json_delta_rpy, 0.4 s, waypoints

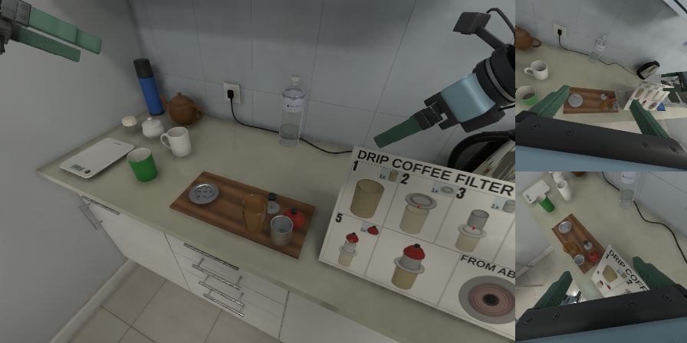R 455 -259 1238, 49 36 -80, 59 -81 -1, 110. L 515 269 1352, 52 -64 -56, -63 -73 26, 110. Base. Camera 112 -2 1441, 76 -2 -65, -2 -100 0

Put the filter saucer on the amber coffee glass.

{"right": {"position": {"x": 0.2, "y": -0.2, "z": 0.0}}, "left": {"position": {"x": 39.7, "y": -28.2, "z": -97.9}, "rotation": {"roll": 6.9, "pitch": 3.6, "yaw": 7.6}, "grip": 0.92}, "base": {"forward": 0.0, "left": -0.1, "turn_left": 0.0}}
